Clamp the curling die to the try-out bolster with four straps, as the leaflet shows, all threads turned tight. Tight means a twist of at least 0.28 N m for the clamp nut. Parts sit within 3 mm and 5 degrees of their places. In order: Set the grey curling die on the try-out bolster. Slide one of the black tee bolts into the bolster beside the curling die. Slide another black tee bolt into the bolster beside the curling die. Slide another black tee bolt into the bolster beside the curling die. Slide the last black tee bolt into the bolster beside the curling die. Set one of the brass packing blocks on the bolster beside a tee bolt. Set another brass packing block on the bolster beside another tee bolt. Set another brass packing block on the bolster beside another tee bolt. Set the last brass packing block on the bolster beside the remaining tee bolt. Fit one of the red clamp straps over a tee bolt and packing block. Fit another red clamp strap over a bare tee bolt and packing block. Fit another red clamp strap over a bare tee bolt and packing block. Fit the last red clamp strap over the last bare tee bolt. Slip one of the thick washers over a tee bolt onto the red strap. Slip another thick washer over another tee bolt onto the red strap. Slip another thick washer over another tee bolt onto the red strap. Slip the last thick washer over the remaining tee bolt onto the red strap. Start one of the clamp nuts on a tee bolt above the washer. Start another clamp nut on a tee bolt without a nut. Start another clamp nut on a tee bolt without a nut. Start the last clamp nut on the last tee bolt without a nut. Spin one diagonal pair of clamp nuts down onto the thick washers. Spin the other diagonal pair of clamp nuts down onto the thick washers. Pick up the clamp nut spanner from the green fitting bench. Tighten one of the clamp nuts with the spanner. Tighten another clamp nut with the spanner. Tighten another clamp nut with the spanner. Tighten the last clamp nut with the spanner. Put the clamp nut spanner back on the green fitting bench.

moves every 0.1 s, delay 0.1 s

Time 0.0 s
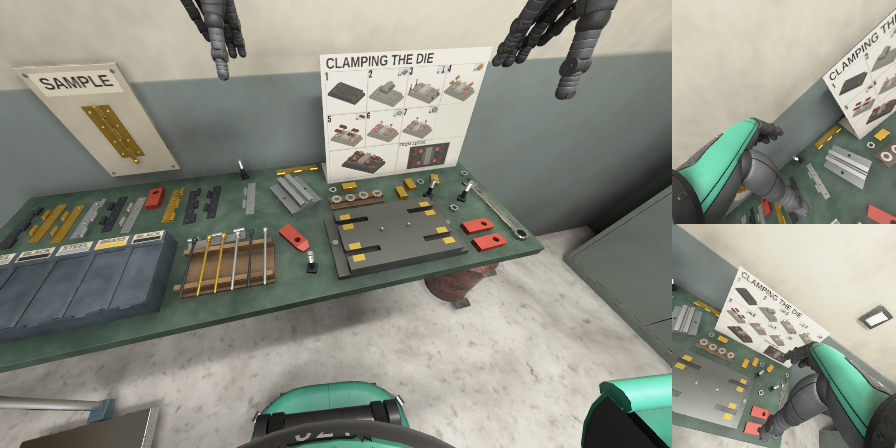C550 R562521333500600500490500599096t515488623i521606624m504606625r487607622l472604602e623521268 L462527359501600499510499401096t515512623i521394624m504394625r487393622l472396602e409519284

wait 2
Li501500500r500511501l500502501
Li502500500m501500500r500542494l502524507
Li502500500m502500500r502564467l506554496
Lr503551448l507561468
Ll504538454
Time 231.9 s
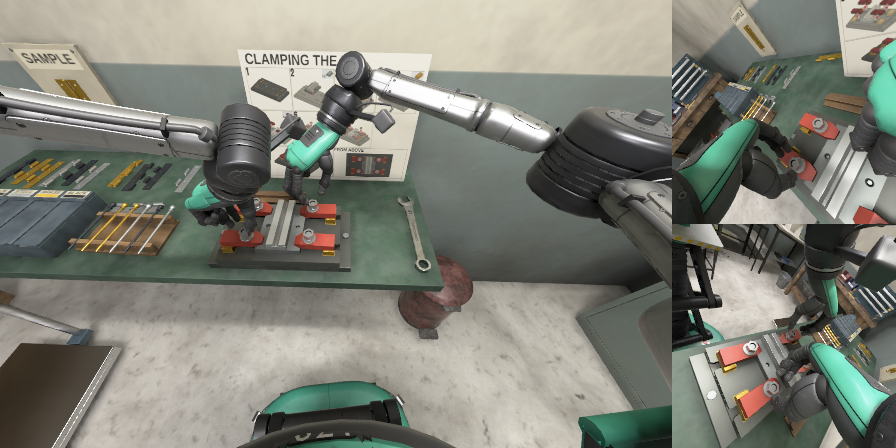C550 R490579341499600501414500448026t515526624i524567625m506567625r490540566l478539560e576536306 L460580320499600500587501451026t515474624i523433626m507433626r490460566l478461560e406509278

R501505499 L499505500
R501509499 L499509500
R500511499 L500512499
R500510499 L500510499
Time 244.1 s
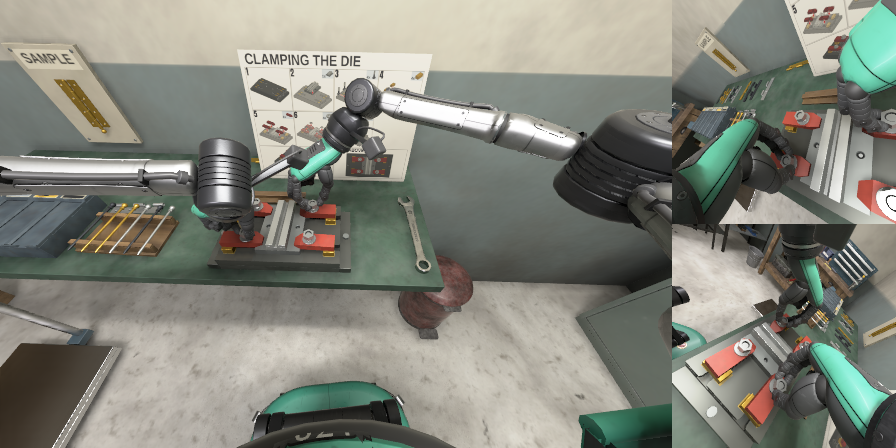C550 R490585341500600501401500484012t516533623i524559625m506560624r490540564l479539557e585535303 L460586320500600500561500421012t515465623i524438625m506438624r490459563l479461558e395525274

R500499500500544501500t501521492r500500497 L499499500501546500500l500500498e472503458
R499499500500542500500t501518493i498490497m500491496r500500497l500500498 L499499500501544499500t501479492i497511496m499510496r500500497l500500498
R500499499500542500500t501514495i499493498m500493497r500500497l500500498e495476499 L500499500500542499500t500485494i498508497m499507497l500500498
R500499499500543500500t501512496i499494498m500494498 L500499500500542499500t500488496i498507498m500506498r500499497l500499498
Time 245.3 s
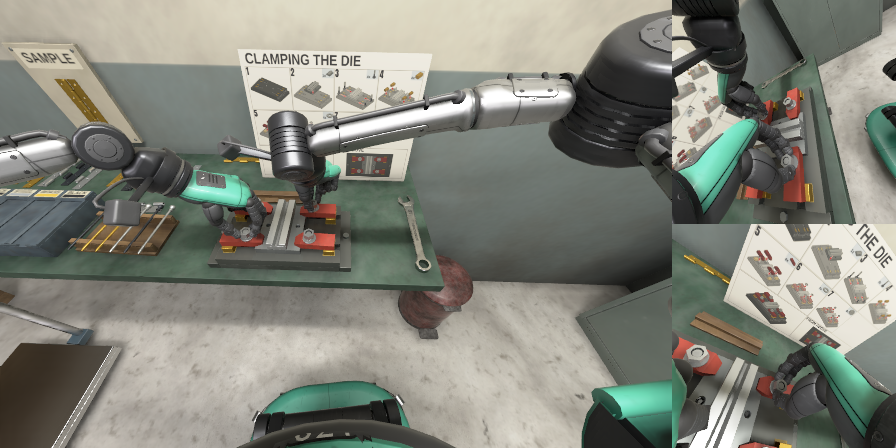C550 R490585341499600501529499596012t515532624i524559625m507561625r490541557l478541551e567519306 L460586320499600500404499471013t516466624i524439625m506438625r490458556l478459551e381529253

R499500499499556500500r500502499e453508500 L501500500500555499500t499491497m500505498
R499499498499544500500e464500497 L501499500500544500500t499488496i499506498m500506498
R500499498499523499500i499496499 L501499500500523500500t499485495i498507497m500507497
Lt499484495
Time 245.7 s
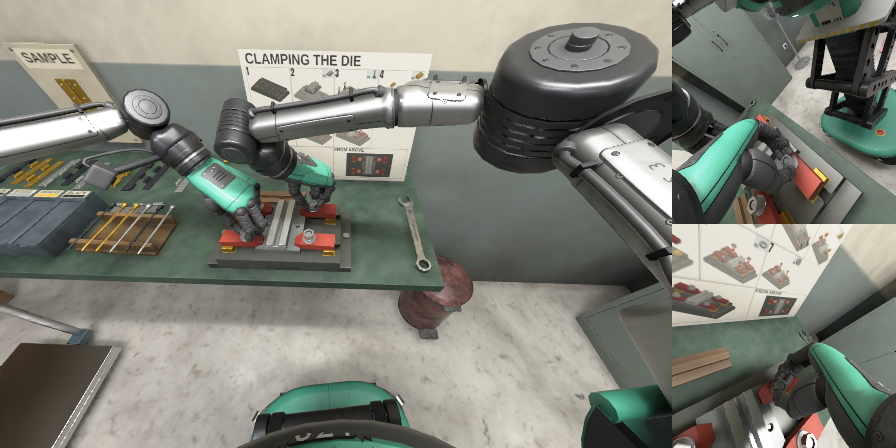C550 R490585341499600502586500551012t515532624i524558625m506560625r490543556l478542551e550521306 L460586320500600500409501542013t516466624i524439625m506438625r490457556l478458551e390530267

Rt501506499i499497500m500496499
Rt501505499i499497499 Li499507498m500508497
Rt501504499m500497499r500499501 Lt499485495m500507497
Rt501504499i500498499r500499502l501499502
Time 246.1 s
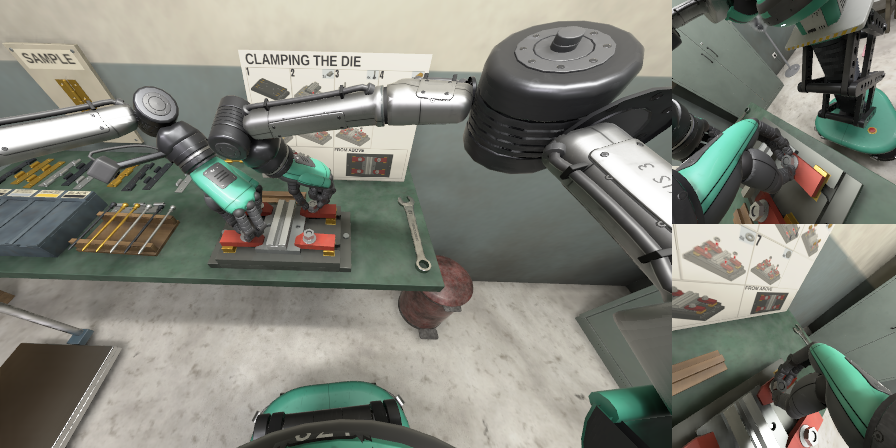C550 R490585341500600501589499546013t515532624i524559626m506561625r490543556l478542551e548521306 L460586320501600500412501547012t516466624i524439625m506438625r490457556l478458551e391530269

Rt501503499i500499500m501498499r500499503
Rl501499503 Lt499486495i498506498
Rt500503499r500499502 Lt498487496m500506497
Rr500499502 Lt498488496i499505498
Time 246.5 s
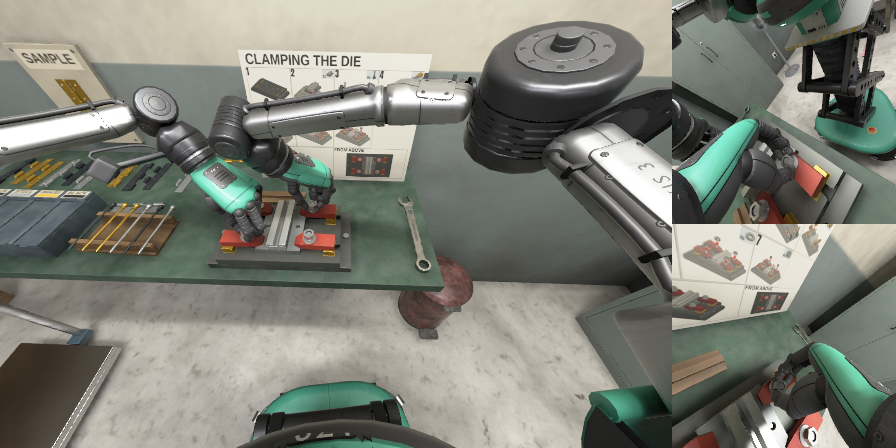C550 R490585341500600501589499546014t516531624i524559626m507561625r490542559l479541554e548521306 L460586320500600500412500547012t516466624i524439625m506438625r490457556l478458551e391530269

hold
R500499499500497501500 L501499500500496500500t499491497i499504499m500504498
R500499499500478501500t500501500i500499500m500499500r500500499 L500499500500478500500t500497499i499501500m500502500
R500499499500457500500t500499500i500501500m500501500e530486500 L500499499500458501500t500501500i499500500m500499500
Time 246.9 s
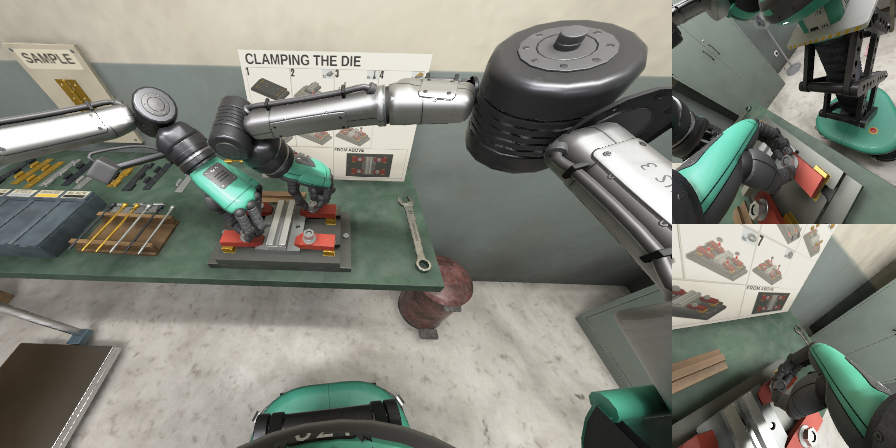C550 R490585340500600501587500550014t516531624i524560626m507561625r490541560l479541555e548521306 L460586320500600500409500542013t516467624i524439625m507438625r490457556l478458551e390530268

R500499499500447500500t500498500i500501500 L500499499500447500500t500501500i500499500m500498500
R500499499500445500500t500498500i500503500m500502500e545489497 L500499498500447500500t501502500i500499500m500497500
R501500499500446500500t500498500i500503500m500503500 L500500499500450499500t501502500i500498500m500497500e485495468
R501500500500447500500t500496500i500506500m500506500r500500501l500500501 L501500499501453500500t501503500i500497500m500497500
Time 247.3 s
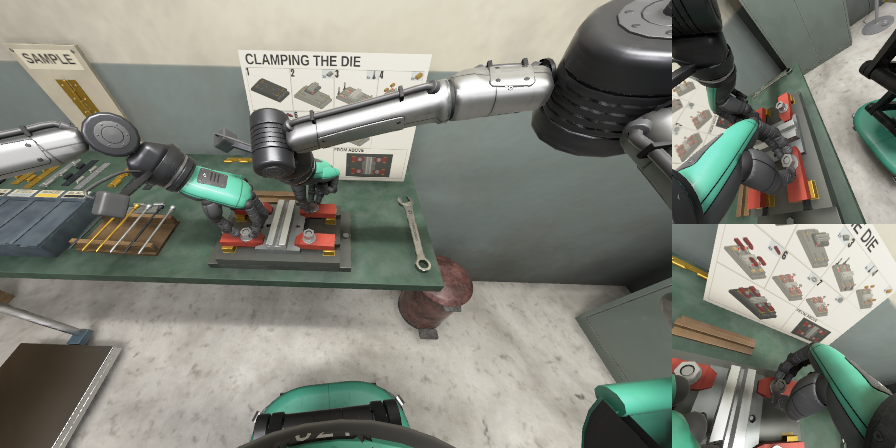C550 R490585340500600500528499596018t516529624i524562626m507563626r491541560l479541554e563516306 L460586320499600499404499471018t515469624i524437625m507436625r490457556l478458551e382529255

R501499500500448501500t499498500i499507499r500500502l500499502e545501490 L501498500501454500500t500502500i500498500
R501500499500449501500i500504499r499500503l500498503 L501500498500455500500t500503500r500501502l500501502
R501499500500452501500t499500500m500500499r499501503e534506489 L500500499500457499500i500499500r500501504l500501503e500503501
R501500501500454501500i500499500m500499500r500500502l500500502e523501491 L500500500500457500500r500503505l501502506
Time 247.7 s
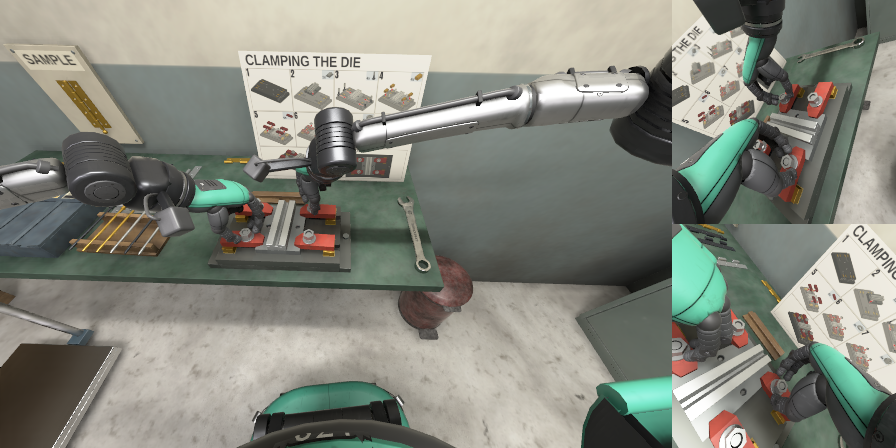C550 R490585340500600501455500589026t515527624i524568625m507568626r490541562l479539557e581516303 L460586320499600500442499418023t516472624i524434625m507433625r490458557l478459552e379527248

R501500502500456501500r500500502l500500502 L500500501500457500500i500499500r500501506l500501504
R500499503500459501500 L500499502501459500500t499501500i500499500l500500502
R501500502499462501500r500500502 L500500501500461501500r500500504l500500502
R500499502500468501500r500499501 L500500500500467501500r500500502
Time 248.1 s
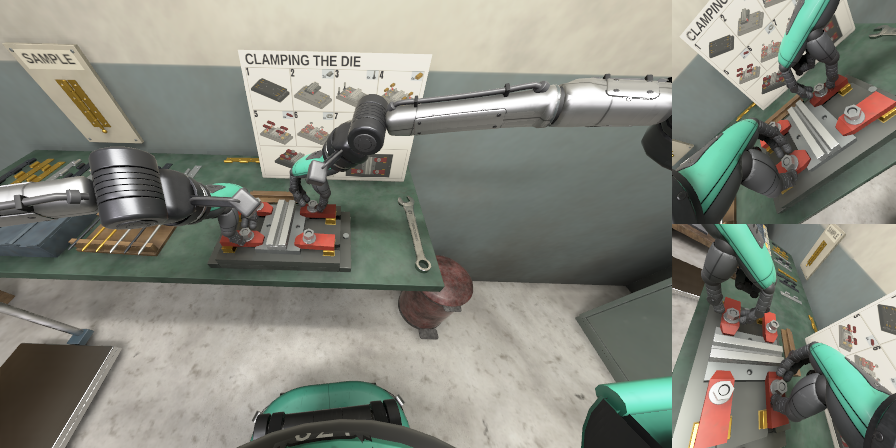C550 R490585340500600501412499547026t515526624i524567625m507567626r490541564l478539559e589518300 L460586320500600501498501400025t515473624i524433625m507433625r490459563l478460556e382527255

R500500501500481501500r500499501 L500499500500481501500r500500502
Ll501500502
hold
hold
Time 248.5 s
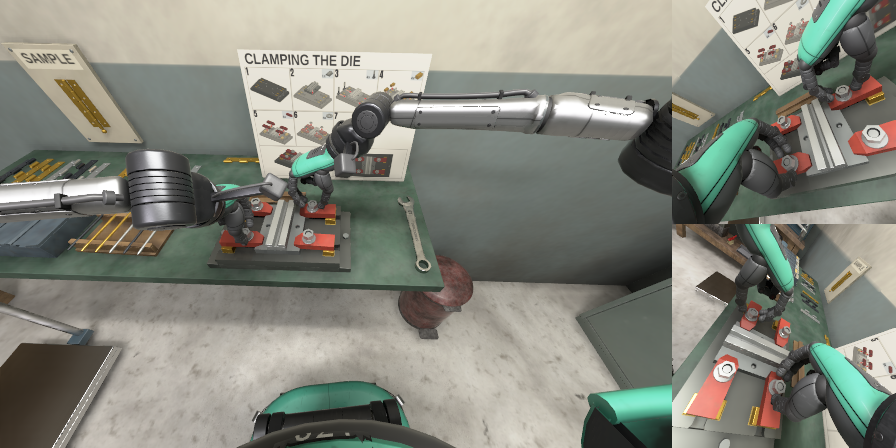C550 R490585340499600501403499525026t515526624i524567625m507567626r490540566l478539559e590524300 L460586320499600501521501402025t515474624i524433625m507433625r490459566l479460559e386527262

Ll500501501
R501500500
R501500500 L501501500
R501500500
hold
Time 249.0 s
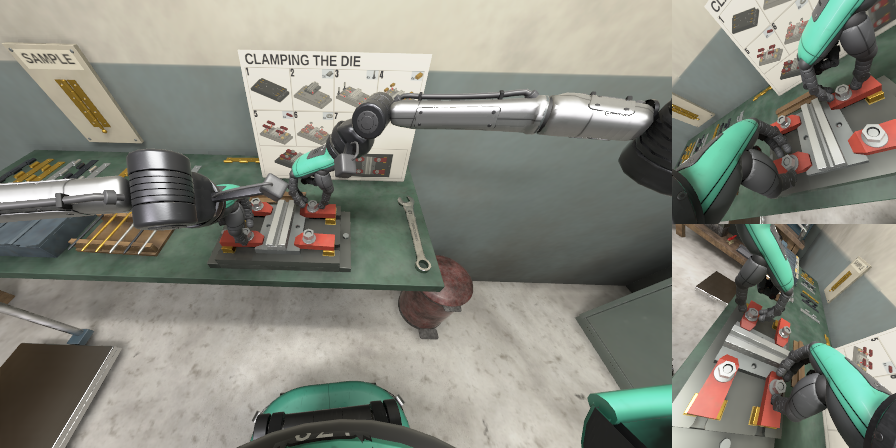C550 R490585340499600501403499525026t515526624i524567625m507567626r490540566l478539559e590524300 L460586320499600500521501402025t515474624i524433625m507433625r490459566l479461560e387527263

R500500500
hold
R500500500500499499500t500501500i500499500m500498500 L500500500500498500500t500499500i500501500m500501500
R500500500500485499500t500504500i500495500m500494500e497516503 L500500500500484500500t500496500i500504500m500504500
R500500500500467500500t500504500 L500500500500466500500
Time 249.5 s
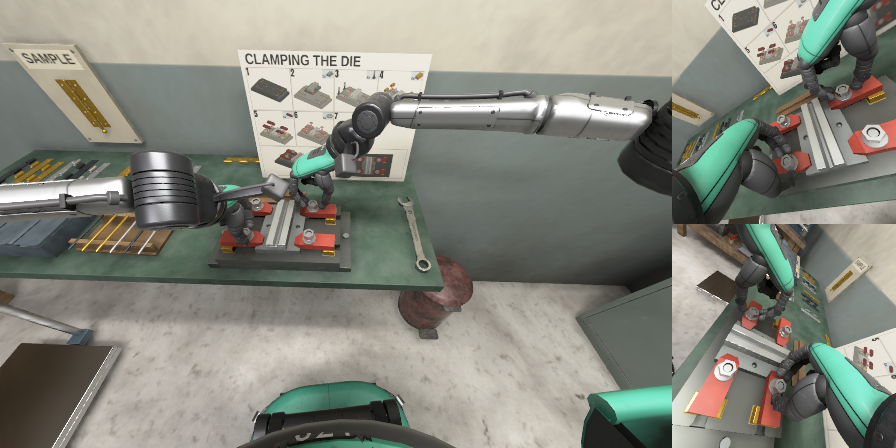C550 R490585341500600501403500523024t515527624i524567625m507566626r490540566l478539559e590524301 L460586320499600500525500403024t515473624i524433625m507434625r490459566l478461560e387527263

R501501501500455500500t500504500i500495500 L501500500500453500500t500496500i500504500m500504500e531498539
R500500502500449501500t500499500i500499500 L501499501500446500500t500496500i500503500e538496540
R499499500500466501500t501512496i499494498m499493497r500500499l501500499 L501499500500464500500t501492498i499504499m499503499r500500499l500500499
R499499499500506500500t502524491i498488496m499487494r500500497l501501498 L500499500500507501500t502479493i498510497m499510496r500500497l501500498
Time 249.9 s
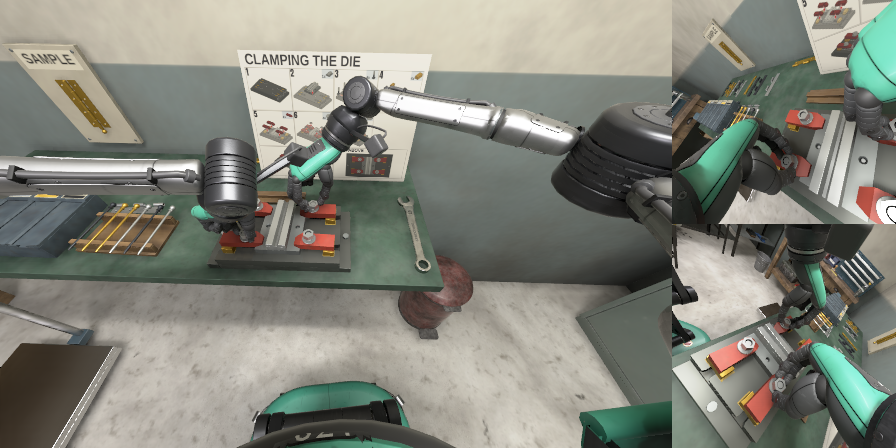C550 R490585341499600501408499461017t515530624i524563625m507561626r490540566l478539559e581534304 L461586320500600500579500438016t515469624i524438625m507437625r490459566l478461560e398526277

R501499499501538499500t503530488i498485495m499486493l501501497 L499499498500540500500t504469485i498515494m499516492l501500497e473495472
R500498497501548500500t503525490i498485494m499491496r500500497e530475488 L499498497500549500500t503473488i498513495m500515493r500500497
R499498497500546501500t504523491i497484494r500500497l501500498e519460489 L500499498500548500500t502475489r500500497l501499497
R499498499500542501500t505519493i497489496m500494497l500500498 L500499500500544500500t500478491m499514494r500500497
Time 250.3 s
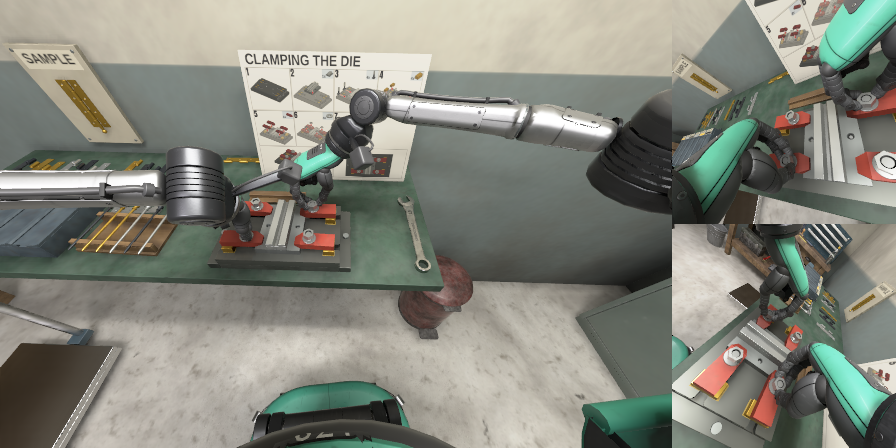C550 R490586341500600501400500508008t512535623i524561625m505556623r490540562l479540556e587530302 L460587320499600499540500408010t517464623i524441624m507438625r490460562l479461557e392525270

R499498499500539501500t507514496i498492498m501496499r500500497l500500498 L499499500501540500500t499481493i498510497m499511496r500500497l501499498
R499498499500538500500t506510497i499494498m501498499l500500498e493468496 L499498500501538499500t499485495i499507498m499509497r500500497l500500498
R499499498500539500500t505506498i499496498m500500501r500501497l500501498e485470498 L500499499500539499500t498488496i499506498m500508497l500500498
R499499498501540500500t505504499i499497499m500501500l500501498 L499499500500540499500t498491497i500504498m500506497r500499497l500500498
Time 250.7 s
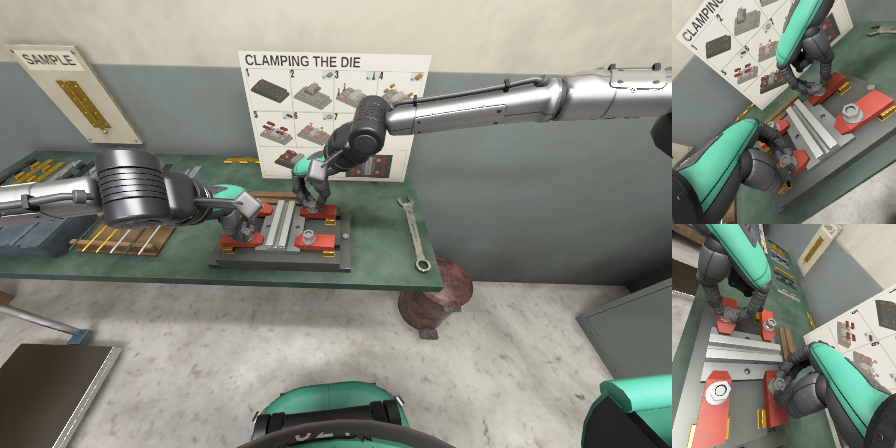C550 R491586341500600500421500561010t513534623i524561625m506557624r490540559l479540554e588516300 L460587320499600499483499401011t516466624i523441625m506438625r490460559l479460554e382527255

R498499498501542500500t504502500i499498500m500501501e477486504 L499499500501540499500t498495498i500502499m500504498l500499498
R498498499500546500500t504505499i499495499m500499500r500502499 L499498501501541499500i500501500m500505498
R498499499500549499500t504509498i499493498m500497499l500501500 L499499501500543499500t499491497i499503499m500507497r499499499l500499499
R498500499500551499500t503508498i499495498l500501499e454496509 L499499501500545500500t499486496i499505499m499509497r499498499l500499499
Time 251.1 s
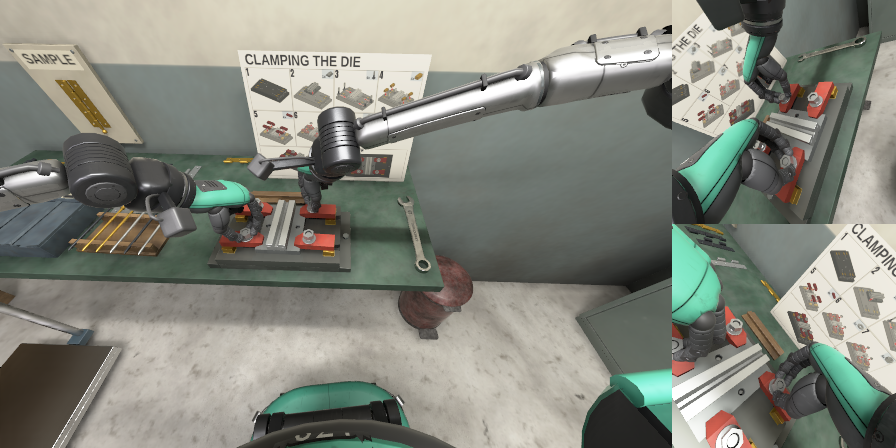C550 R491586341499600500472500596012t515532624i523561625m506558625r490542557l478541552e580508301 L460587320499600499431499428012t515467624i524441625m506438625r490459557l479459552e379528248

R498499500500552499500t503507498i499495499r499501499 L500499501500546500500t499484495i499506498m499509496
R498499500501554499500t503506499i499496499m500498500e450501505 L500499501500549499500m499509496
R498499500501555499500m500499500r499500500l501500501 L500499501500552499500t499485495
R498499500500556499500t503505499i500497499r500499501 L501499501500554499500t499487496i499504499m500508497e521501538
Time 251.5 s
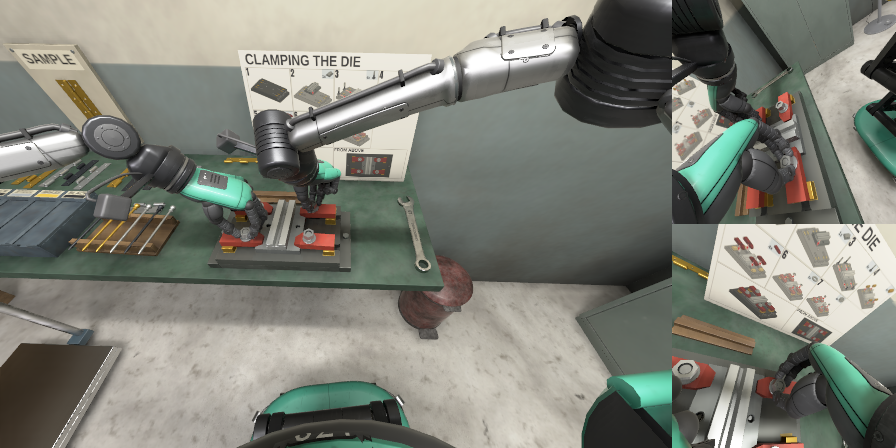C550 R491586341500600501546499589012t514532624i523561625m506558625r490543556l478542551e561508304 L460587320499600499401499487011t515467624i524442624m506439625r490457556l478459551e382529255

R498499501499553500500t503504499r500499502l501499502 L501499501500553500500t498489496i499503499m500507497
R499499501500535500500t503503499i500498499m500500499r500499502l500499502 L502499501500536500500t498489497
R499500500500515500500i500498500m500499500r500499503l500499502 L502499500500515500500t498491497i499502499m500506498
Rt502502500i500499500r500499503l501499503 Lm500505498
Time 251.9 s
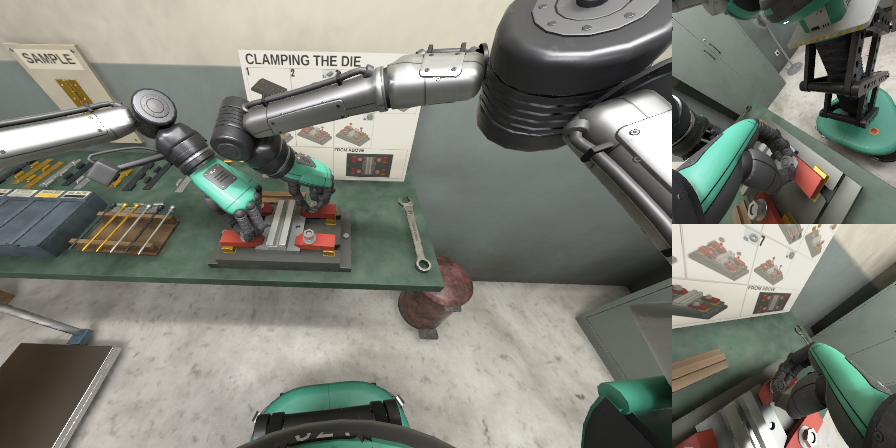C550 R490586340500600501588500547014t514531624i524561625m506559625r490542559l478541553e547514304 L460587320501600499411501546012t516467624i523442625m506440625r490457556l478459551e390531268

Rt503505499i499497499m500497499 Lt497491498i500501500
R500500501t502505499l501500500 L501499501t497492498
R500500501500497500500t502503499i500498499m500498499 L501499501500498501500t497493498m500504498
R500500501500480500500t501501500i500499500m500499500e511489499 L500499501500480501500t499497499i500501499m500501499
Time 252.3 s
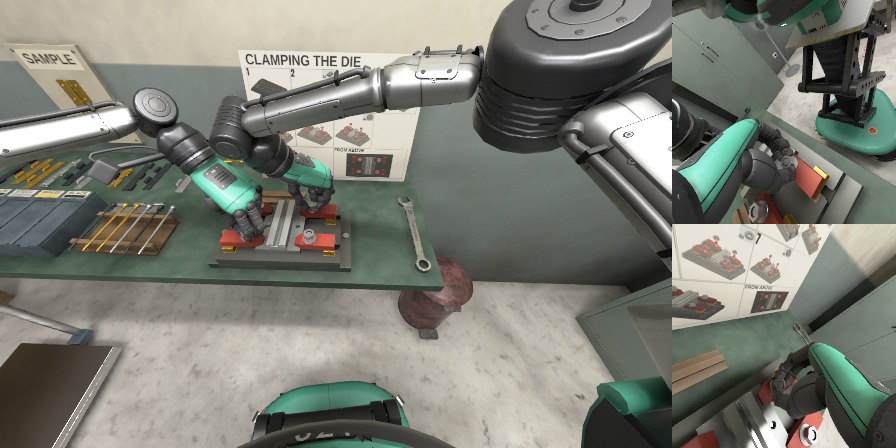C550 R490586341499600501589500546014t515531624i523561625m506559626r490541561l479540555e546514305 L460586320501600500411501546012t516468624i524441625m506439625r490457556l478459551e390531269

R500499501500459500500t500499500i500501500m500501500l500500501 L500500501500459501500t500500499i499500500m500499500
R500499500500447500500t500499500i500502500m500502500 L500499500500448500500t500501500i499498500m500499500e477495462
R501500500500444500500t500498500i500503500m500502500 L500499499500447500500t501502500m500498500
R501500500500446500500t500497500i500503500m500503500e547491495 L500499499501450500500t501502500i500497500m500498500
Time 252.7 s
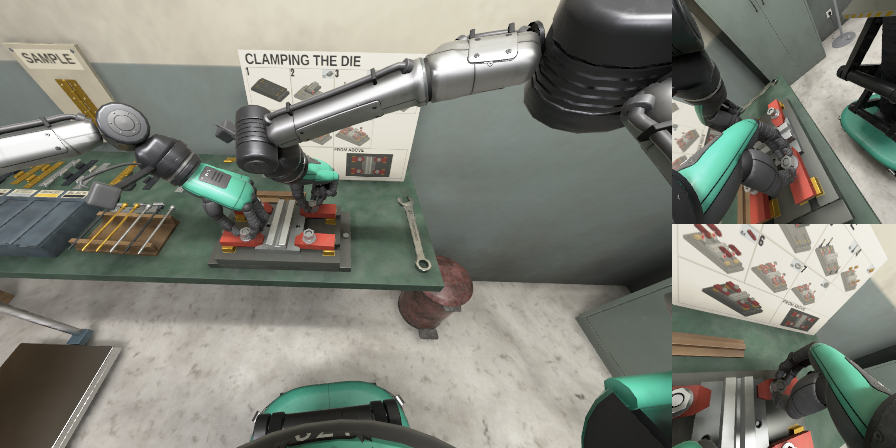C550 R490585341500600501549500587017t515530624i524563625m506562626r490541561l478540556e555509304 L460586320500600499400499491016t515470624i523439625m506438625r490457556l478459551e384529259

R501499500500448500500t500495500i500505500m500506500 L500500500501454500500t500504500i500496500m500496500
R500499499500450500500t500497500r500500502l500500501e545499492 L500500499500456499500t500503500m500497500
R501500500500450501500t500499500i500502500l500500502 L501500499500456499500m500497500r500501502l500501501
R501500500500452501500m500501499r500500502e537505491 L501499500500457500500i500498500r500502504l500501503
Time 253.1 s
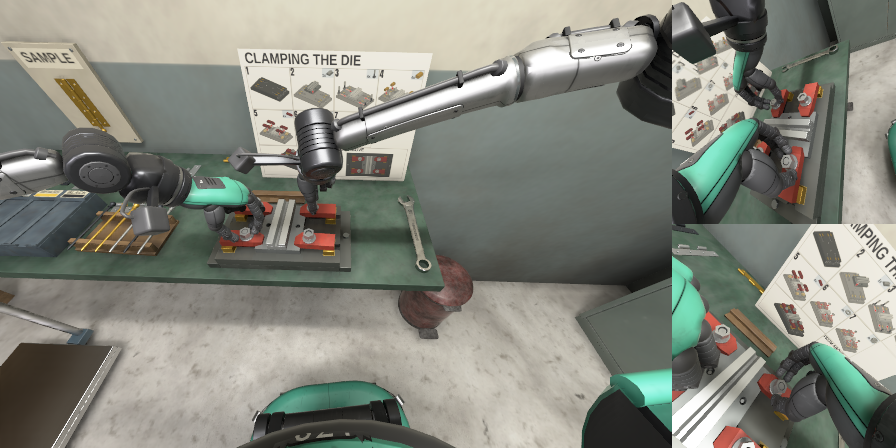C550 R490585340501600500476500597026t515526624i524568625m506567626r490541563l478540556e574507302 L460586320500600500428500431023t516473624i523435625m506434625r490457556l478459551e380528248

R502501500500457501500r500500502l500500502e526503492 L501500500500459500500r500501503l500501503e502502508
R501500501500460501500r500500502 L500499501500461500500i501498500r500501506l501501506
R500500502500462501500l501500501 L499500500500463500500t499500500l501500504
R500499502500463501500r500499501 L500500501500463501500r500500504
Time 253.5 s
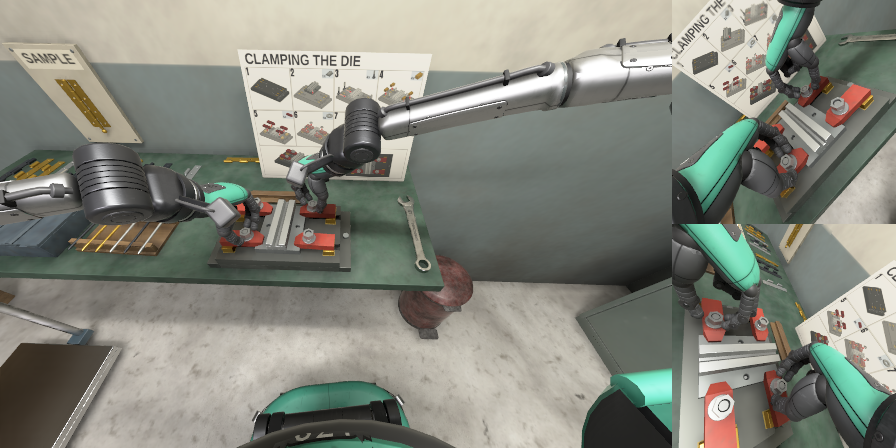C550 R490586340500600501423499564026t515526624i524568625m506568625r490541565l478540559e585509299 L460586320500600500478500403025t516473624i524433625m506433625r490459562l478460556e380528251

R500499501500464500500l501499501e510536505 L501500500500464501500r500500502l500500502
R501500501500473500500 L501500500500473501500r500500502
L500500500500487500500
R500499500500497500500
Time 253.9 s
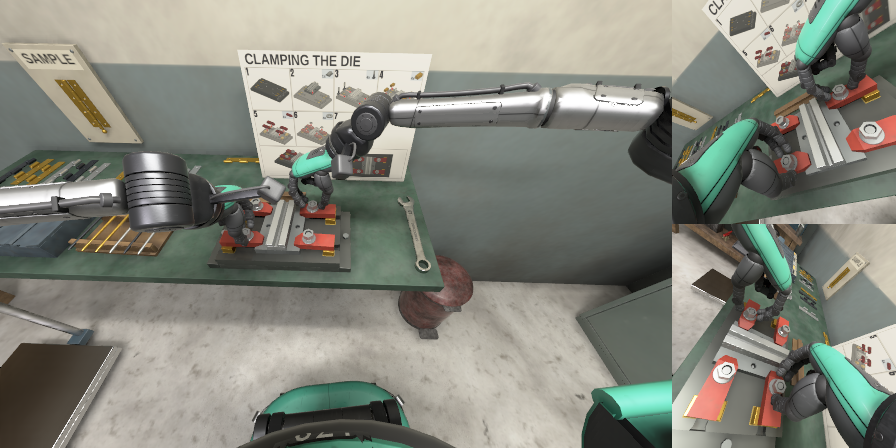C550 R490585341499600501404499526026t515526624i524568625m506568625r490540566l479539560e589521300 L460586320500600501520501402025t515473624i524433625m506433625r490459565l478460559e386527261

Lr500501501l501501501
R500500499
hold
R500500500500496500500t500504500i500497500m500497500e501509501 L501500501499495501500t500497500i500502500m500503500
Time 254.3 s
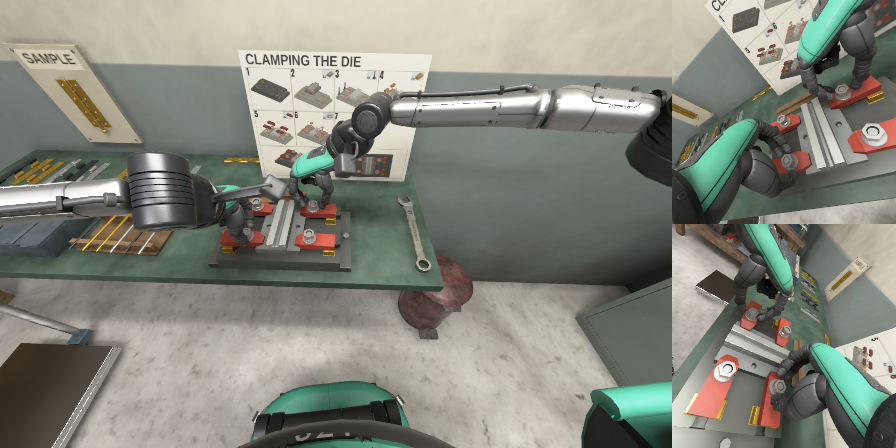C550 R490585341500600501403499526026t515526624i524568625m506568625r490540566l479539560e589522301 L460586320500600501521501402025t515473624i524433625m506433625r490460566l479461560e386527262

R500500500500480500500t500505500i500495500m500496500 L501500500499479500500t500495500i500504500m500505500e515495521
R501500501500463500500t500505500i500495500m500496500 L501499500500462500500m500505500
R500500501500452500500t500504500i500496500m500496500 L500499501500450500500t500496500i500504500m500504500
R500500501500449500500t501507498i499497499m500497499l500500499 L501500500500446500500t500499500i499500500m500501500e539498539
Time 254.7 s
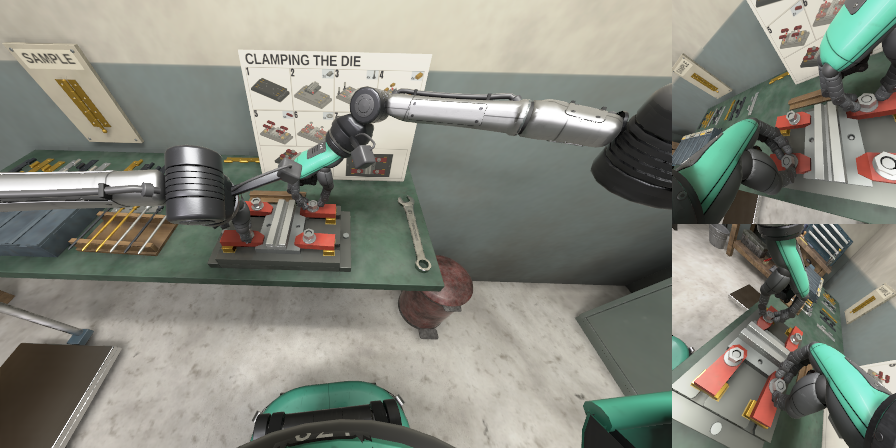C550 R490585341500600501400500490017t515531625i524563625m506564625r490540566l479539560e587528302 L461586320500600500555500417017t515469624i524436625m506437625r490460566l479461560e392526270

R499500500500477501500t502520493i498490497m500492497r500500497l500500498 L500500499500476501500t501488496i499505498m500506497r500500498l500499498
R499500499500519500500t503528488i498486495m499488494l501500497 L500499499500520501500t503476490i498511496m499512494r500500497l500500497
R500499498501544499500t501524490i498487495m499489495r500500497e531482489 L499499498500545500500t503472488i498513495m499514493r500500497l501500497e469497467
R499498499501547500500t501523491r500500497l501501497e526468488 L499499498500549500500t503473488i498514495m499515493r500500497l501499497
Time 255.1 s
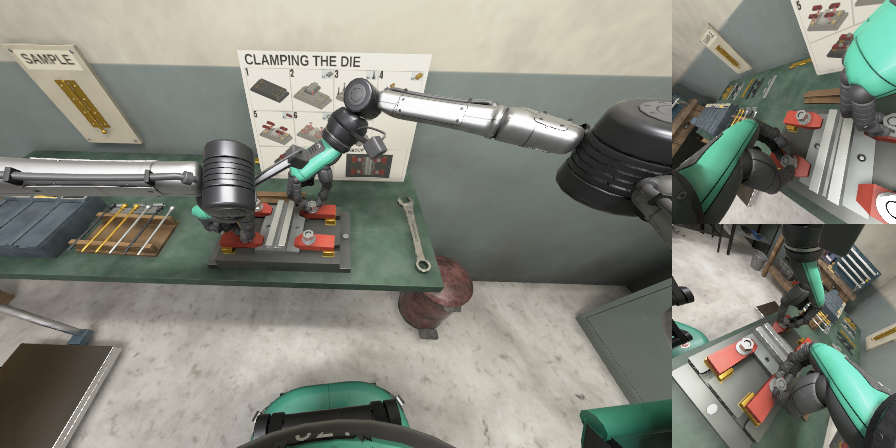C550 R490586341500600500402500480011t516535623i524561625m506561624r490540563l479539557e582533304 L461587320500600500564500423012t515465623i524438625m506439624r490460564l479461558e398526276

R499499500500544501500t501521492i498489496m500490496r500500497e514456489 L499499500500546500500i498515495m500513494r500500497l501499497
R500498500500540501500t501520493i498490497r500500497l500500498 L500499500500542500500t502475489m500512495r500500497
R500498500500538500500t501518493i499492497m501492497r500501497l500500498 L500499500501538499500t502477491i497513496m500510496r500500497l500500498
R499499499500537500500t501515495i499493498m501493498l500500498e492477497 L500499500500537499500t501480492i497511496m500509496r500499497l500500498
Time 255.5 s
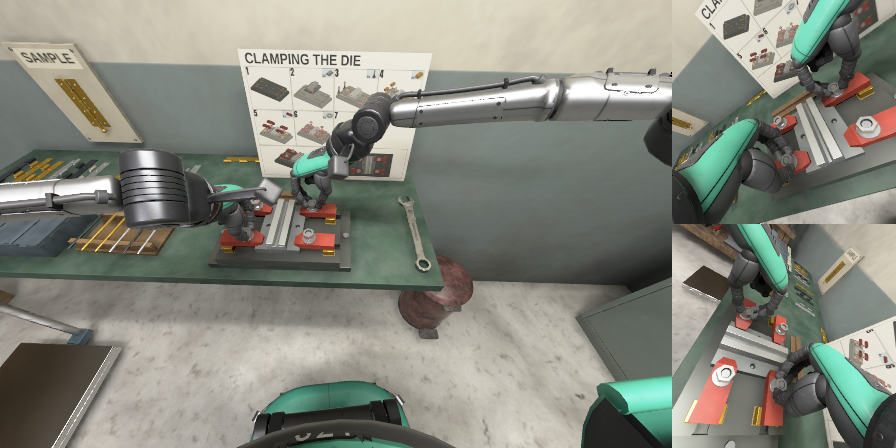C550 R491585340500600501408499540011t515534624i524561625m505561624r490540560l479540555e589517300 L460586320499600500506500400010t516465623i524438625m505440624r490460560l479460554e385526261

R499499499500540500500t501513496i499494498m501495498r500501497l500501498e491488501 L500499500500539500500t501483494i498509497m501508497l500500498e486502472
R500499501500543500500t501511497i499495499m500495498r500501498l500501498 L500499501500541500500t500488496i499507498m501505498r500499498l500499498
R500499501500547500500t501510497i499496499m500495498 L499499501500542499500r500499498
R500499500500549500500t501509497r500501499l500501499e467495509 L499499500500543499500t499489496m500504498
